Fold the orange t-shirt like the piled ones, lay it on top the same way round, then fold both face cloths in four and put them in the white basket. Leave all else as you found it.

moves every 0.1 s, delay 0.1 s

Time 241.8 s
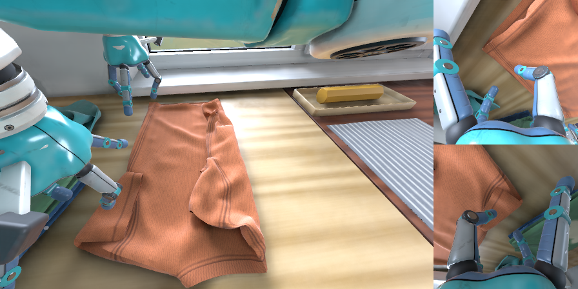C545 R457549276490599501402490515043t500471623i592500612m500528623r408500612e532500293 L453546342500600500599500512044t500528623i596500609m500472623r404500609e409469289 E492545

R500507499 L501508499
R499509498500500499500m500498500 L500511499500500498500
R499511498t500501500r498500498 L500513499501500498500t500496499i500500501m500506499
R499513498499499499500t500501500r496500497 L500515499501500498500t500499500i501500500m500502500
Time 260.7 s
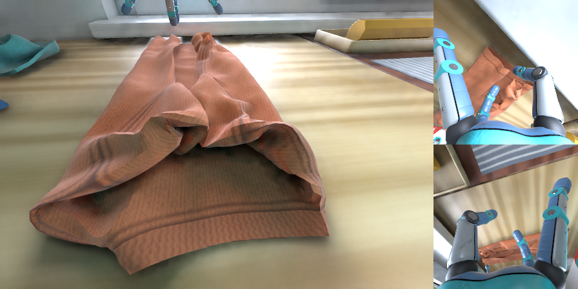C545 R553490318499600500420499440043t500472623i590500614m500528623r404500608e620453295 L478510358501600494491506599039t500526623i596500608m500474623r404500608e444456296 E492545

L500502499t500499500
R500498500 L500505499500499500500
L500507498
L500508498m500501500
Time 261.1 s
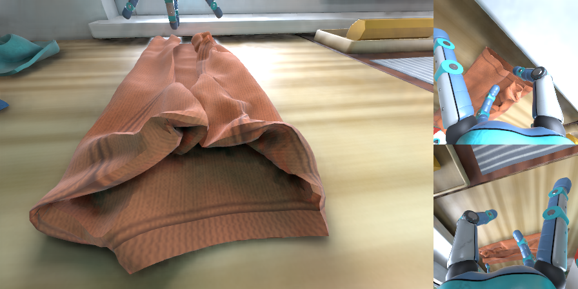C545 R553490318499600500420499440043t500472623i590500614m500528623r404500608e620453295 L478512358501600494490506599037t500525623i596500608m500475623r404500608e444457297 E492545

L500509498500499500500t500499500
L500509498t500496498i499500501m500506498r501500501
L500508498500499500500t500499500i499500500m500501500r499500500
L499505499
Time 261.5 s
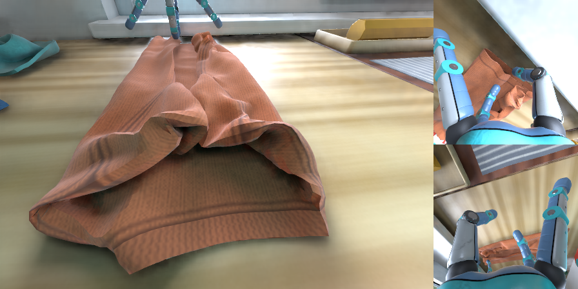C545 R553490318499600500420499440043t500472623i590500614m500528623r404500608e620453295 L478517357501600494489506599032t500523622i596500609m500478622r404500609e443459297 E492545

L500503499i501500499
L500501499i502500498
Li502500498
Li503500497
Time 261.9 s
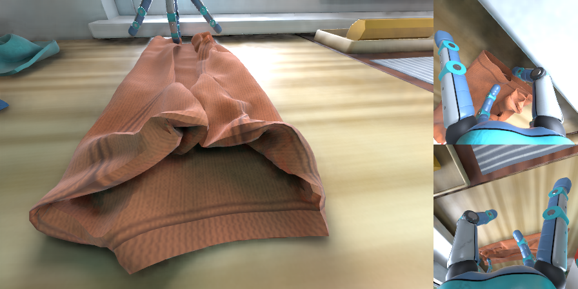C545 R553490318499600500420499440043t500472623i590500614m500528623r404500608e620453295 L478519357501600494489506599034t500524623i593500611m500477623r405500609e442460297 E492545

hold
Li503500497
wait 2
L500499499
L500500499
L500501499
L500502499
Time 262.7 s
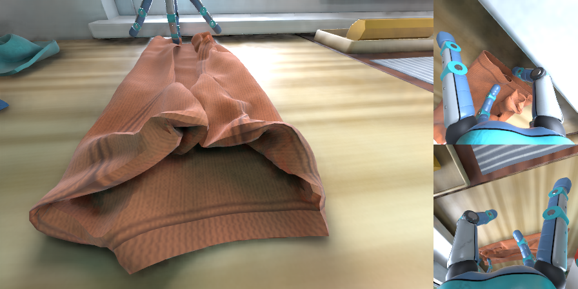C545 R553490318499600500420499440043t500472623i590500614m500528623r404500608e620453295 L478519357501600494489506599034t500524623i592500612m500477623r405500609e442460297 E492545

hold
L501501499
L500501499
R500499499 L500502499t500501500
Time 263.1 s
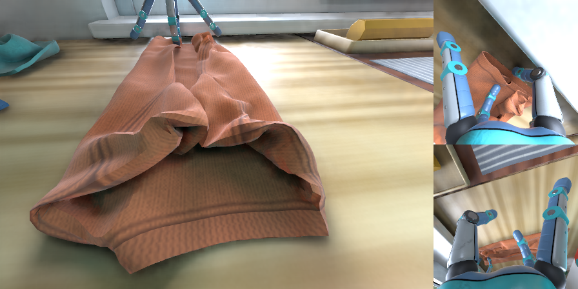C545 R553490318499600500420499440043t500472623i590500614m500528623r404500608e620453295 L478520357501600494489506599033t500523623i592500612m500477623r405500609e442461297 E492545

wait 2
Lm500499500
Lm500499501
hold
Lt500502501m500498501
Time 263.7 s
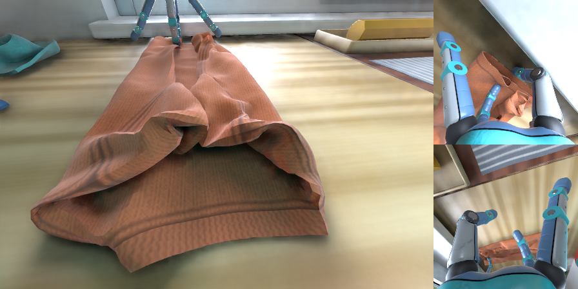C545 R553490318499600500420499440043t500472623i590500614m500528623r404500608e620453295 L478520357501600495489505599033t500523623i592500612m500477623r405500609e441460297 E492545

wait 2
Lt500499500m500501500r499500499
Lt500495498i503500497m500506498r500500499
L500501498t500490496i501500499m500513495r502500502
Lt500485492i499500501m500522489r503500503
L500500497t500479488i498500502m500529481r504500503
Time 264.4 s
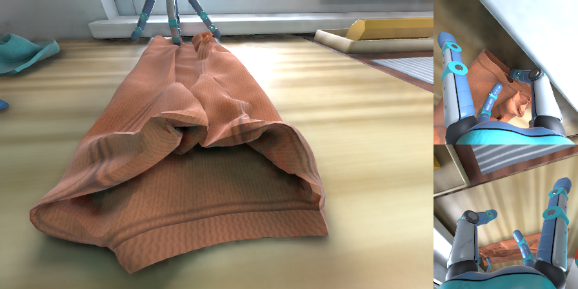C545 R553490318499600500420499440043t500472623i590500614m500528623r404500608e620453295 L478521357501600495489505599019t500516621i591500613m500484620r407500612e441461297 E492545

L500499497t500478485i497500502m500530476r505500504
L500499497t500484490i496500503m500521484r505500504
L500500498i496500503r506500504
L500501498t500483488i496500503m500523482r503500502
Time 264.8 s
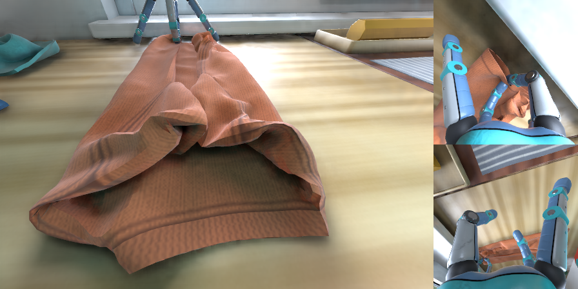C545 R553490318499600500420499440043t500472623i590500614m500528623r404500608e620453295 L478521356501600494489506599000t500508618i588500616m500495615r412500615e440460297 E492545

L500501497t500481487i498500502m500524481r502500501
L500501497t500481487m500523482r503500502
Lt500481488m500522484r504500502
L501502498m500523483
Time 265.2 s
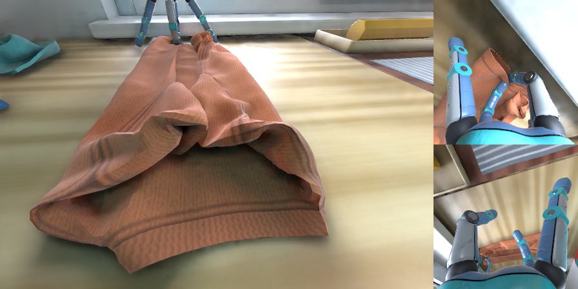C545 R553490318499600500420499440043t500472623i590500614m500528623r404500608e620453295 L478521355501600495489505599000t500509619i584500618m500496616r416500618e439460297 E492545

L501502497t500480487m500524482
L501502496500500500500t500478484m500527477r503500502
Lt500476481m500529473r504500502
L500501497t500476480m500530472
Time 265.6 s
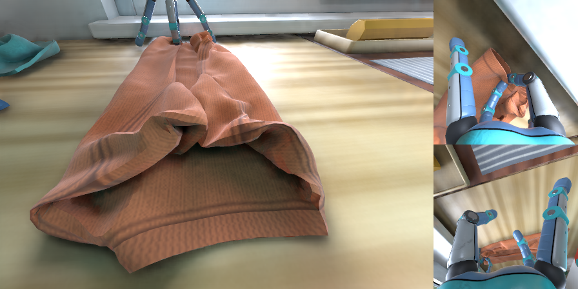C545 R553490318499600500420499440043t500472623i590500614m500528623r404500608e620453295 L478521355501600495488505599000t500508620i583500619m500495618r420500620e438460298 E492545

L500501497t500476480i501500499r501500501
L500501497r502500500
Lm500530471r501500500
Lr500500499
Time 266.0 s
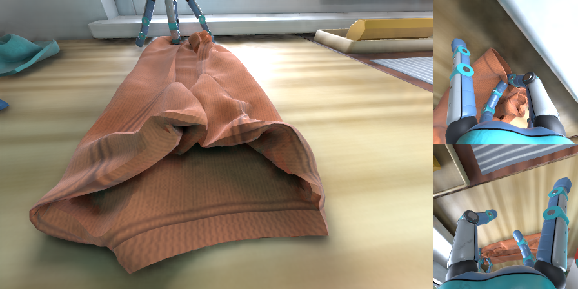C545 R553490318499600500420499440043t500472623i590500614m500528623r404500608e620453295 L478521354501600495489505599000t500508620i581500620m500495618r423500621e437459298 E492545

Lr501500500
Lr502500501
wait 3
L500496497
L501493495500500501500
L501488494501499501500
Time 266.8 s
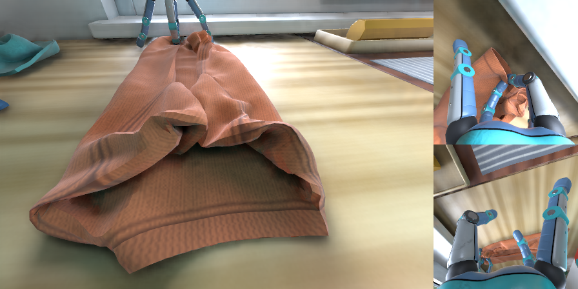C545 R553490318499600500420499440043t500472623i590500614m500528623r404500608e620453295 L478521354501600495489505599000t500508620i580500620m500495618r425500622e437459298 E492545

L501483492
L501479490501500500500
L502478487502500500500
L502478485
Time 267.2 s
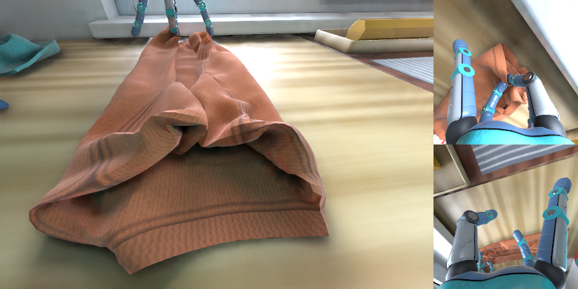C545 R553490318499600500420499440043t500472623i590500614m500528623r404500608e620453295 L479515351500600496488504599000t500508620i580500620m500495618r425500622e433454297 E492545

L502478484501500500500
L503479483501500500500
L503481481501500500500
L503483480501500500500
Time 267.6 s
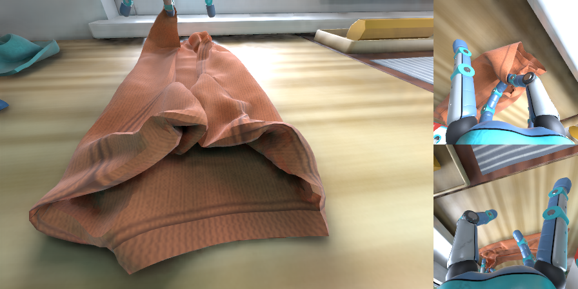C545 R553490318499600500420499440043t500472623i590500614m500528623r404500608e620453295 L480506344500600499488501599000t500508620i580500620m500496618r425500622e427446296 E492545

L503484480
L503485479
L503486478
L503489480
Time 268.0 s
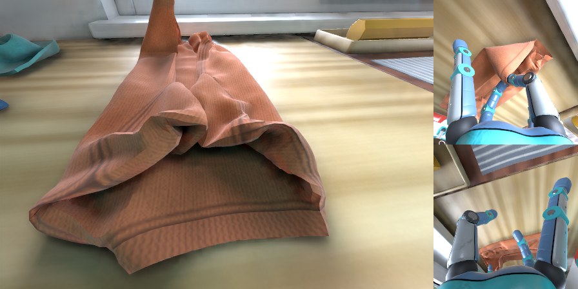C545 R553490318499600500420499440043t500472623i590500614m500528623r404500608e620453295 L481499336500600500488500599000t500508620i580500620m500496618r425500622e422440294 E492545

L503491482
L503493485
L502495489
L501497494
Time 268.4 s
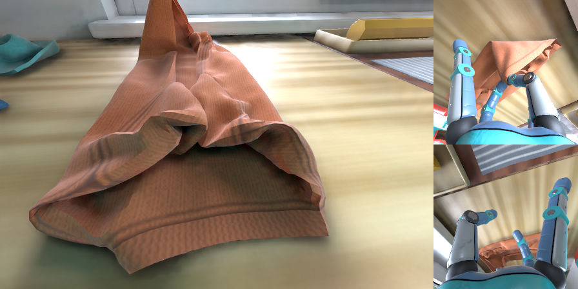C545 R553490318499600500420499440043t500472623i590500614m500528623r404500608e620453295 L482496328500600500488500599000t500508620i580500620m500496618r425500622e420436292 E492545

hold
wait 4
R500499499 L500499499
Re500498500 Le501498500
Re500496499 Le501496500
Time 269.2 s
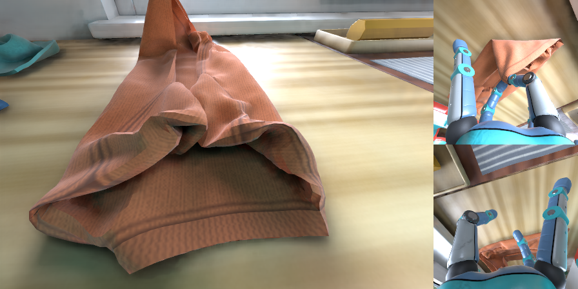C545 R553490318499600500420499440043t500472623i590500614m500528623r404500608e620453295 L482495327500600500488500599000t500508620i580500620m500496618r425500622e419436292 E492545

R500499499e501495499 L500499499e501495500
R500500499e501494498 Le501495500
Re501493498 Le501494500
Re501491498 L500499499e502492500
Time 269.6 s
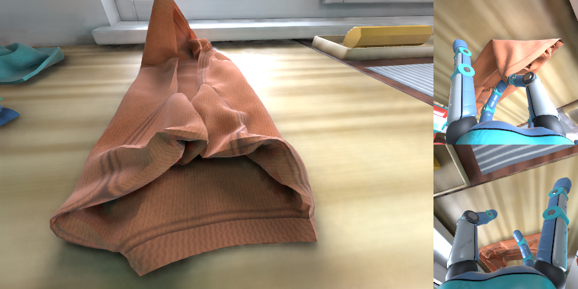C545 R553494318499600500420499440043t500472623i590500614m500528623r404500608e620455295 L482499327500600500488500599000t500508620i580500620m500496618r425500622e420437292 E492545

Re501490497 Le502491500
Re501490497 L500500499e502491500
Re501490497 Le502491500
Re501489497 Le502490500
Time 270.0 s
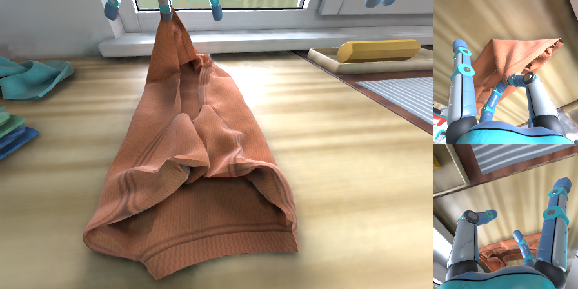C545 R553502318499600500420499440043t500472623i590500614m500528623r404500608e620458294 L482507327499600500488500599000t500508620i580500620m500496618r425500622e421441292 E492545

R500499498e501488497 Le503489500
Re501488497 Le503490500
R500499499e500489498 Le503491500
Re500489498 L500499499e503491500
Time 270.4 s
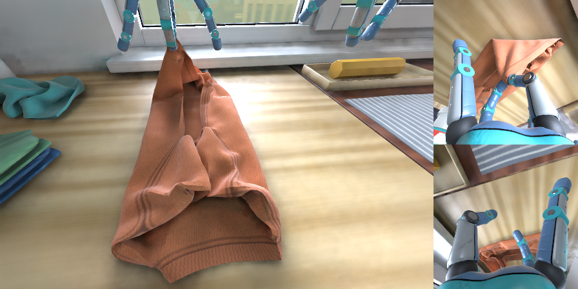C545 R553513318500600500420500440043t500472623i590500614m500528623r404500608e621463293 L482518327500600500488500599000t500507620i580500620m500495618r425500622e422447292 E492545

Re500489498 Le503491500
R500498499e500489498 L500498499e503491500
Re500491498 Le503493499
R500498499e499492499 Le503494499
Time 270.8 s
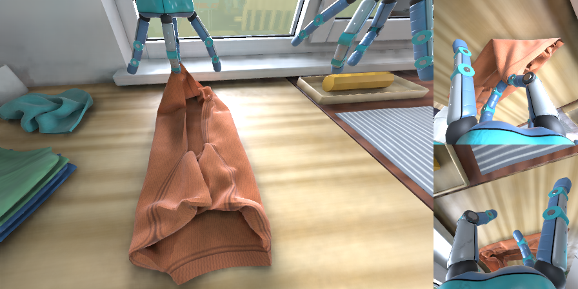C545 R553522319500600500420500440043t500472623i590500614m500528623r404500608e620468292 L482527328500600500488500599000t500507620i580500620m500495618r425500622e423452292 E492545

Re500493499 L500498499e502494500
Re500494499 L500497498e501495500
R500497499e500495499 Le501495500
Re500498499
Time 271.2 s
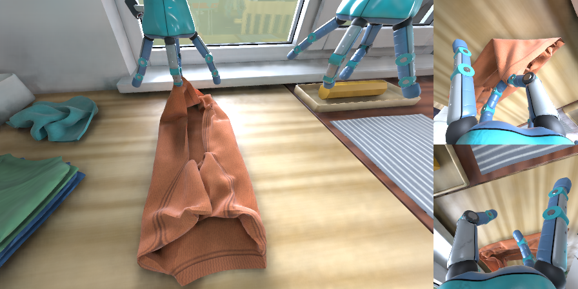C545 R553527319500600500420500440043t500472623i590500614m500528623r404500608e620470292 L482532327500600500488500599000t500507620i581500620m500495618r425500622e424455292 E492545

hold
hold
hold
hold
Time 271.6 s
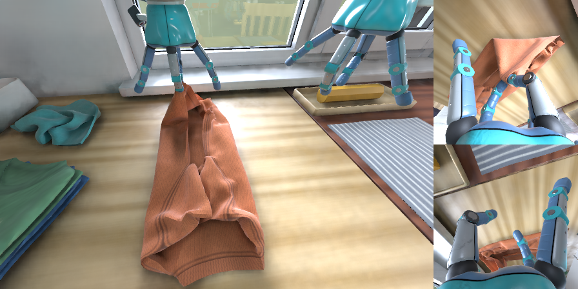C545 R553530319500600500420500440043t500472623i590500614m500528623r404500608e620472292 L482535327500600500488500599000t500507620i581500620m500495618r425500622e424457292 E492545

hold
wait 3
B494500500
B480500500
B467500500
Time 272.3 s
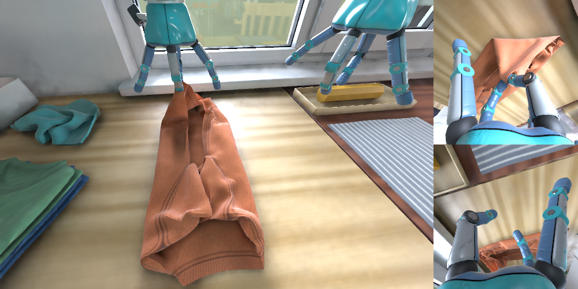C545 R553529319500600500420500440043t500472623i590500614m500528623r404500608e620472291 L482535327500600499488501599000t500507620i581500620m500495618r425500622e424456291 E492545

B461500500
B464500500
B475500500
hold
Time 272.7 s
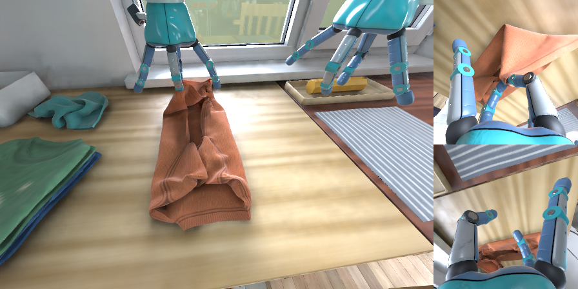C545 R553529319500600500420500440043t500472623i590500614m500528623r404500608e620472293 L482534328500600500488500599000t500507620i581500620m500495618r425500622e424457293 E492545

hold
hold
hold
hold
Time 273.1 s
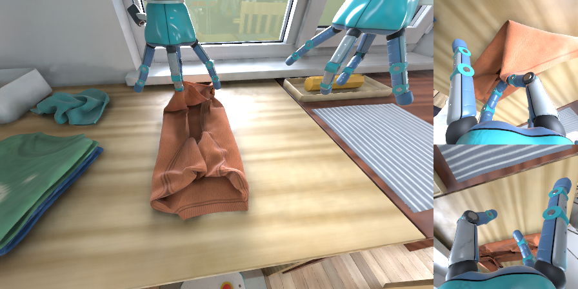C545 R553529319500600500420500440043t500472623i590500614m500528623r404500608e620472291 L482535327500600500488500599000t500507620i581500620m500495618r425500622e424456292 E492545

hold
hold
hold
L500498499
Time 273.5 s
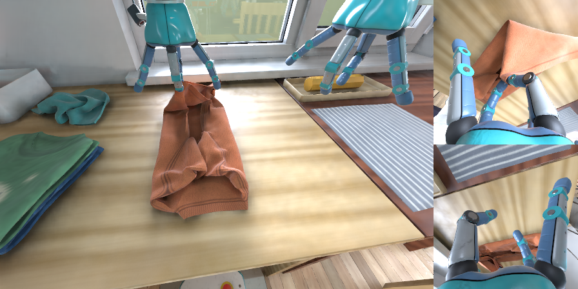C545 R553529319500600500420500440043t500472623i590500614m500528623r404500608e620472292 L482534327500600500488500599000t500507620i581500620m500495618r425500622e424456292 E492545

hold
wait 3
E505498
E519493
E533488
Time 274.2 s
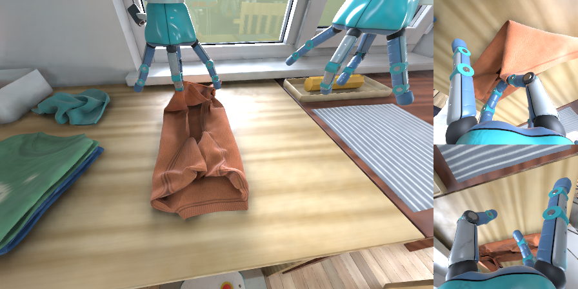C545 R553529318500600500420500440043t500472623i590500614m500528623r404500608e620472291 L482534328500600500488500599000t500507620i581500620m500495618r425500622e424456292 E492545

E534488
hold
hold
hold
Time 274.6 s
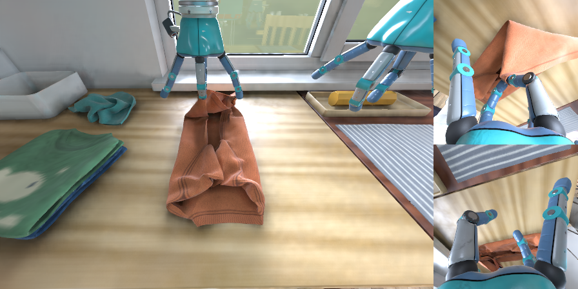C542 R564530311500600500413500451043t500472623i590500614m500528623r404500608e627473275 L495535328500600500501500600000t500507620i581500620m500495618r425500622e433457301 E499542

hold
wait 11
L500499498
L501499497 B501500502
R499499500 L502498495 B504500504
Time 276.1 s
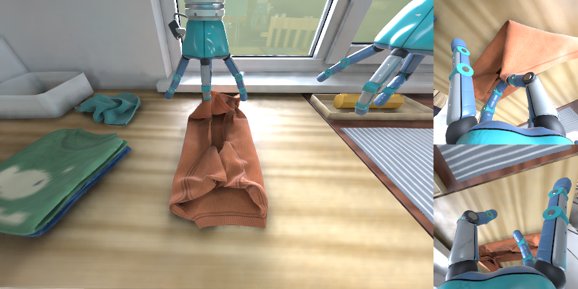C542 R565530310500600500412500452043t500472623i590500614m500528623r404500608e627473274 L496535328500600500502500600000t500507620i582500620m500495618r425500622e434457301 E500542

R497499502500499500500 L503498493500501500500 B506500508
R495499503 L503499491 B508500512
R494498501500498500500 L504498488500501500500 B511501514
R495498501 L506498486500502500500 B513501515
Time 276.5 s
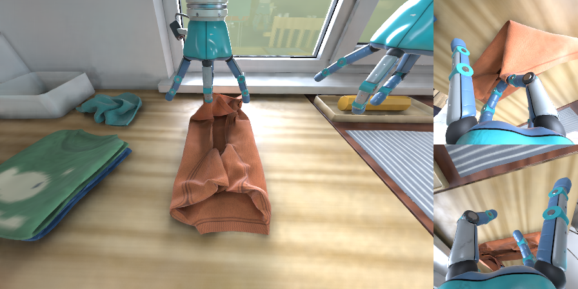C542 R563530311500600500413500451043t500472623i590500614m500528623r404500608e626473274 L497535325500600500503500600000t500507620i582500619m500495618r425500622e434457301 E500542

R496499502 L508499486500502500500 B514502515
L510499485500503500500 B515503515
R498498499 L511498484500503500500 B515504513
R499499498 L512498484500503500500 B515504511
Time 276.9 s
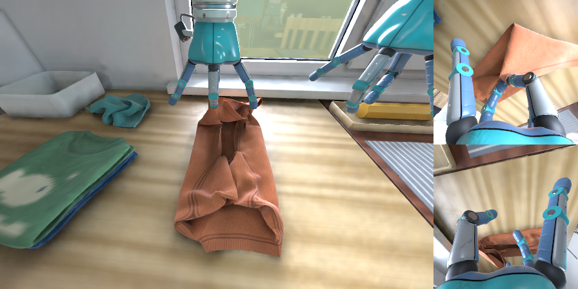C542 R562530311500600500413500450043t500472623i590500614m500528623r404500608e625473276 L500535320499600500506500600000t500507620i582500619m500495618r425500622e436456301 E500542

R501499498 L513499485500504500500 B514505509
R502499497500501500500 L512499485500504500500 B513506508
R501498497 L510498486500503500500 B512506507
R500498497 L508498489500503500500 B510507504
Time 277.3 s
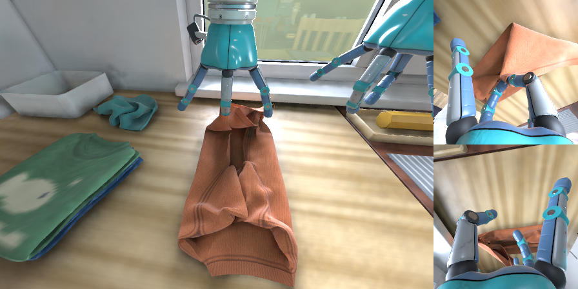C542 R562530311500600500413500450043t500472623i590500614m500528623r404500608e625473276 L505535313499600500512500599000t500507620i582500619m500495618r425500622e440455301 E500542

R501498497 L507498491 B508507503
R502498497501501500500 L505498493500502500500 B506508502
L503499496
R500499498
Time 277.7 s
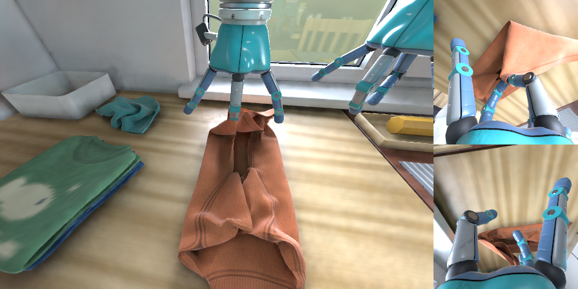C542 R562530310500600500413500451043t500472623i590500614m500528623r404500608e626473275 L508535310499600500515500599000t500507620i582500619m500495618r425500622e442455300 E500542

R500499498
L500498499
hold
hold
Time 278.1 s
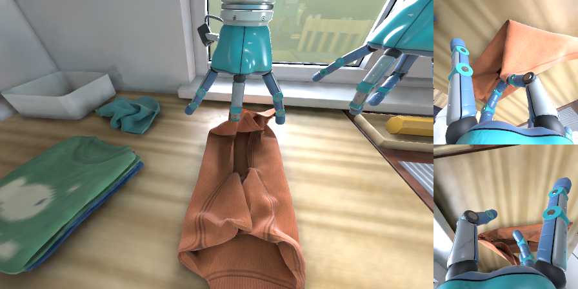C542 R562530310500600500413500452043t500472623i590500614m500528623r404500608e626473275 L509535309499600500515500599000t500507620i583500619m500495618r425500622e443456300 E500542

hold
B500500500
hold
hold
